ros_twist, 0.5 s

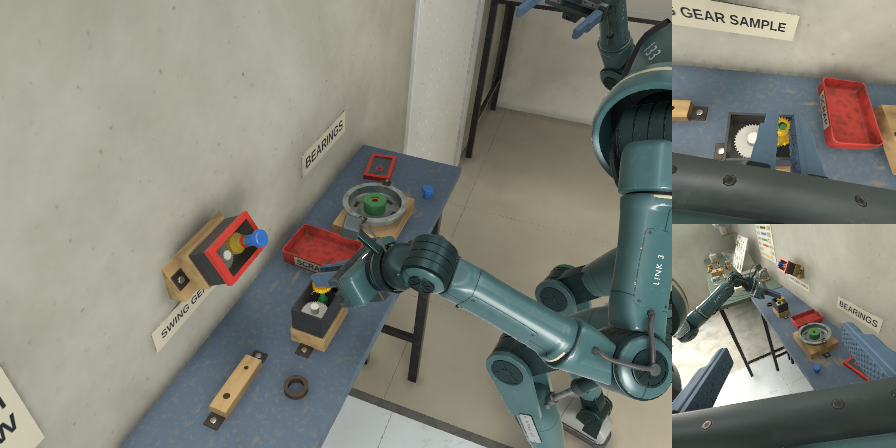R 329 -49 1146, 14 96 -25, 99 -13 8, 110. L 379 560 910, 82 5 -57, 6 -100 1, 13. Camera -31 1033 1530, 49 -60 -64, -78 -63 0

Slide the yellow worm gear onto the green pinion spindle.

right_twist: {linear: {x: 0.000, y: 0.000, z: 0.000}, angular: {x: 0.00, y: 0.00, z: 0.00}}
right_gripper: {position: 0.110}
left_twist: {linear: {x: 0.000, y: 0.000, z: -0.026}, angular: {x: 0.00, y: 0.00, z: 0.00}}
left_gripper: {position: 0.000}
